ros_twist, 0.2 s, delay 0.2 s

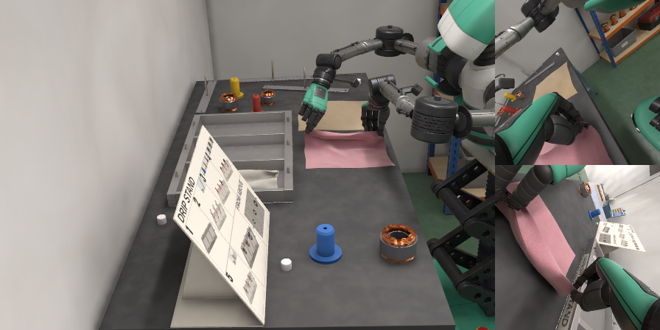R 551 -213 66, 43 -8 -90, 20 98 0, 0, tips 15 41 124, 16 55 125, 7 44 65, -10 42 58, -21 41 53. L 339 -150 51, 0 0 -100, 20 98 0, 0, tips 14 -47 121, 19 -57 125, 3 -58 125, -13 -52 121, -27 -53 109. Base. Camera 928 1461 845, -9 -88 -46, -99 14 -7

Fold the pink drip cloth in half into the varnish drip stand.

right_twist: {linear: {x: 0.003, y: 0.010, z: 0.010}, angular: {x: 0.00, y: 0.00, z: 0.00}}
right_gripper: {position: 0.000}
right_thumb: {thumb_x: 0.000, thumb_y: 0.000, thumb_z: 0.000}
right_index: {index_x: 0.000, index_y: 0.000, index_z: 0.000}
right_middle: {middle_x: 0.000, middle_y: 0.000, middle_z: 0.000}
right_ring: {ring_x: 0.000, ring_y: 0.000, ring_z: 0.000}
right_little: {little_x: 0.000, little_y: 0.000, little_z: 0.000}
left_twist: {linear: {x: -0.001, y: 0.006, z: 0.008}, angular: {x: 0.00, y: 0.00, z: 0.00}}
left_gripper: {position: 0.000}
left_thumb: {thumb_x: 0.000, thumb_y: 0.000, thumb_z: 0.000}
left_index: {index_x: 0.000, index_y: 0.000, index_z: 0.000}
left_middle: {middle_x: 0.000, middle_y: 0.000, middle_z: 0.000}
left_ring: {ring_x: 0.000, ring_y: 0.000, ring_z: 0.000}
left_little: {little_x: 0.000, little_y: 0.000, little_z: 0.000}
cmd_vel: {linear: {x: 0.000, y: 0.000}, angular: {z: 0.00}}
